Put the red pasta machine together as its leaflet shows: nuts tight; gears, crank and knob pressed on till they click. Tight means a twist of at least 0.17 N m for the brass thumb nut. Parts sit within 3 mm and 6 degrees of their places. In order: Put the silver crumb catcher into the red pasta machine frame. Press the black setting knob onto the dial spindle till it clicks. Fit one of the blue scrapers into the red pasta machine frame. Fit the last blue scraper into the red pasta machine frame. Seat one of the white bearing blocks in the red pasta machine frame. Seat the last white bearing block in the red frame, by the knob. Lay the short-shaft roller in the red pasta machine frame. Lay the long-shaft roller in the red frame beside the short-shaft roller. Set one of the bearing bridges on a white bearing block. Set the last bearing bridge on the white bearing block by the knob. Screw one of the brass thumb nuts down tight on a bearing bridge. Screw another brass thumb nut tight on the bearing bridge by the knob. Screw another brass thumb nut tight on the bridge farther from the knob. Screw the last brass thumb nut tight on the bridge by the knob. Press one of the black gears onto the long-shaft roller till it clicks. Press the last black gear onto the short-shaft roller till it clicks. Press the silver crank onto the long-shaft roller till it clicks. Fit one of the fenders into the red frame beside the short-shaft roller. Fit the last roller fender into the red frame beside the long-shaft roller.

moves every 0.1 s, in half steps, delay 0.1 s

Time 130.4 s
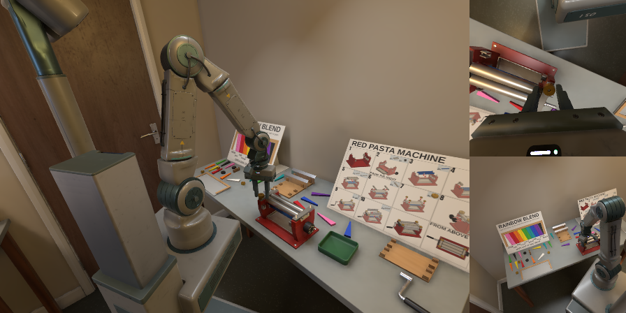C523 R512626433500600499405500533033e466496409

R500500500500372500500
R500500500501372502500
R500500500501372502500
R502500499500372500500
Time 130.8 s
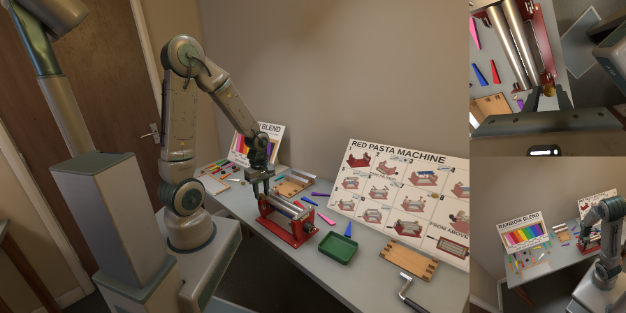C523 R512626433500600500416500446033e467496407

R500500500500374500500
R500498500500374500500
R500500500501380502467
R500500500501422502500
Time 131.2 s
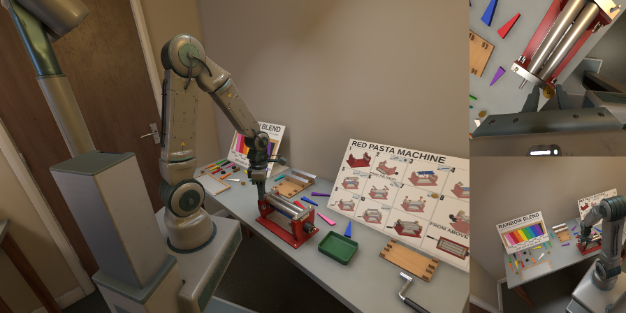C523 R512626433501600500489500401032e468496406

R500500500502478499500
R500500500502544499500
R500500500500592500500
R500500500500616500500
